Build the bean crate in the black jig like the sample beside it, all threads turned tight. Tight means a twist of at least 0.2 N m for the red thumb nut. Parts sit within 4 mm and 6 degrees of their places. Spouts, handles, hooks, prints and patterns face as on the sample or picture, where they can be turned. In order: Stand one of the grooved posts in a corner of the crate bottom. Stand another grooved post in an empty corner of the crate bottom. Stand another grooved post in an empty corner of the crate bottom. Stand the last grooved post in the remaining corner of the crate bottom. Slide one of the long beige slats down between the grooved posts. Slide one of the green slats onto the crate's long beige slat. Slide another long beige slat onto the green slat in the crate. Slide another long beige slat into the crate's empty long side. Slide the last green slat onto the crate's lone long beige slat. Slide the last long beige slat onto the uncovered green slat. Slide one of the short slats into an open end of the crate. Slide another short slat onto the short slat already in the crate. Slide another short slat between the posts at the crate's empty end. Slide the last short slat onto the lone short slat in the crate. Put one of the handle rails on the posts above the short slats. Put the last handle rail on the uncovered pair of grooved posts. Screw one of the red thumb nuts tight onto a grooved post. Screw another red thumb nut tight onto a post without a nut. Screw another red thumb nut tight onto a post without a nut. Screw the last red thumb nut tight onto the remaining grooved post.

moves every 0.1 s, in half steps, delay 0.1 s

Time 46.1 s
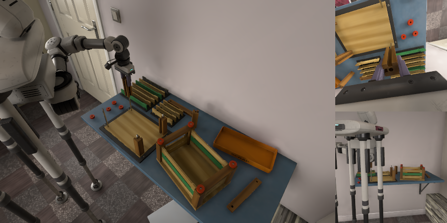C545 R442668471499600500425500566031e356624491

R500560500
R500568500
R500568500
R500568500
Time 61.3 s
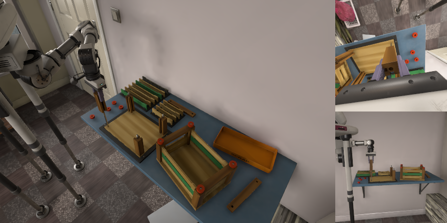C545 R413665439500600499425500566031e386614525

R497506497
R500508497
R502506501
hold
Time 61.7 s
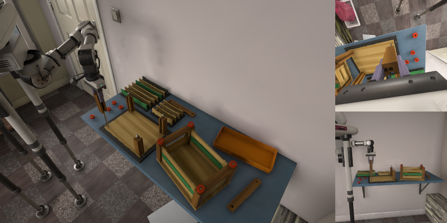C545 R413666438500600500425500566031e387614524

hold
hold
R500514500
R500530500
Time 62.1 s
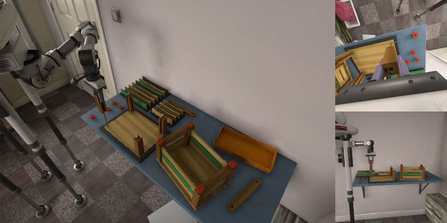C545 R413666439500600499425500566031e387615525

R500548500
R500560500
R500568500
R500568500
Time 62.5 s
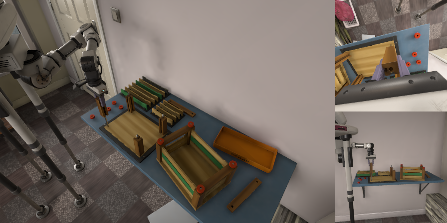C545 R413677439500600500425500566031e388620525

R500568500
R500568500
R500562500
R500554500
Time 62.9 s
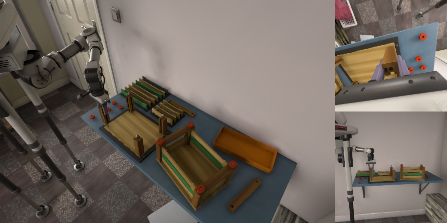C545 R413692439500600499425500566031e390626525

R500538500
R500522500
hold
hold
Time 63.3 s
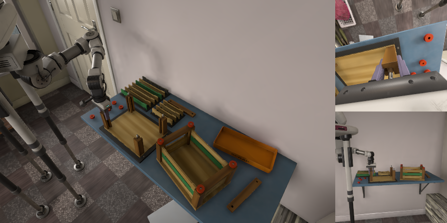C545 R413698438500600500425500566031e391629525

R500500500
hold
hold
hold
R500500500500500500513
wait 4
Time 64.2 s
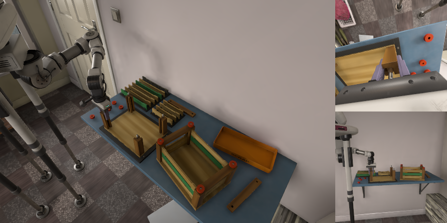C545 R413698438500600500425500566037e391629525

hold
hold
hold
R500486500
R502466501
